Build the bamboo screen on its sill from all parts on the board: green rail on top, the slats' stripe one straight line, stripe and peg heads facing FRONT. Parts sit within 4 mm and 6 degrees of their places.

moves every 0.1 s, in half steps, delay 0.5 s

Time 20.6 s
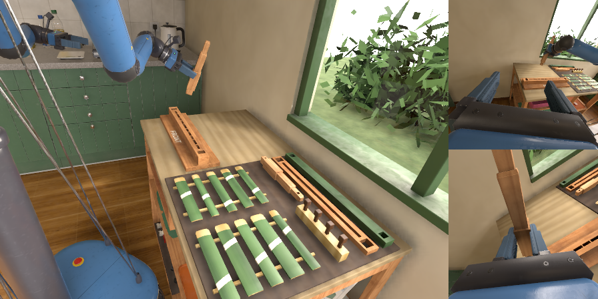C531 R470578537584552516507519402029e425553446 L340563572598514510510500400094e312553492

R443464553493482481500
R458474538495486487500 L501498498
R474482523497490492500
R490492508
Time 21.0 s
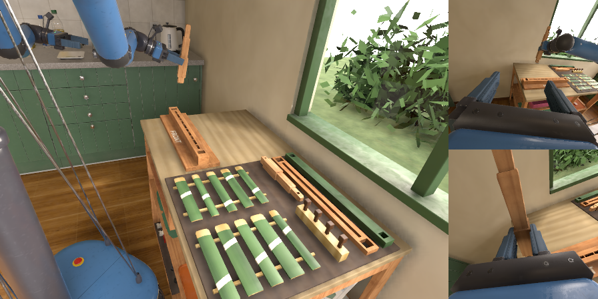C531 R454568552589537526525509404029e417545456 L340563572598514510510500400094e312553492

hold
hold
hold
hold
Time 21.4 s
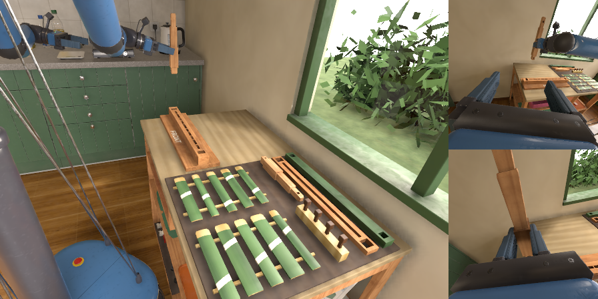C531 R443562562589527536537500407029e410536464 L340563572598514510510500400094e312553492

R500504500e499504502 L500506500e500506500
R500514500e499516502 L500516500e500518500
R500526500501500498500e500528500 L500526500e500530500
R500536500e500538500 L500536500e500538500
R500546500e500540500 L500546500e500542500
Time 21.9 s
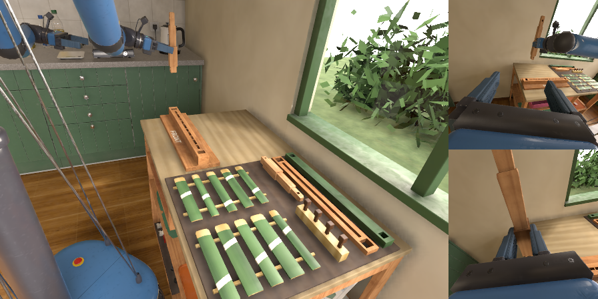C531 R443561563589527537538500408029e409536464 L340563571598514510510500400094e312553492

R498552499e499540502 L498552499e500542500
R498548499e499540502 L498548499e500542500
R500540500e500542500 L501542498e501542498
R501538498e500542500 L501538498e501542498
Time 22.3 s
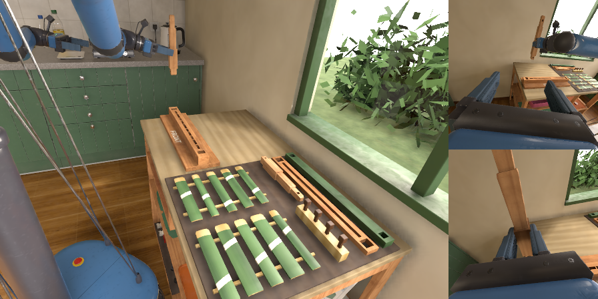C531 R443565563589526537538500407029e409539465 L340566571598514510510500400094e312557492

R501540498e500542500 L501538498e500540500
R501540498e500540500 L500540500e500540500
R500536500e500540500 L500538500e500540500
R500538500e500540500 L500540500e500540500
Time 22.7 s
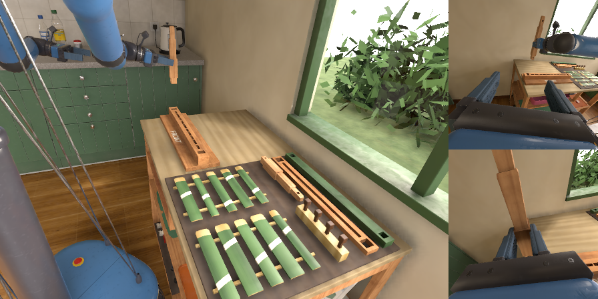C531 R442576563589526537538500407029e409548465 L340577572599514510510500400094e312566492

R498540499e500540500 L499540497e500540500
R498538499e500540500 L499538497e500540500
R501536498e500540500 L500536500e500540500
R501536498e500540500 L500536500e500540500
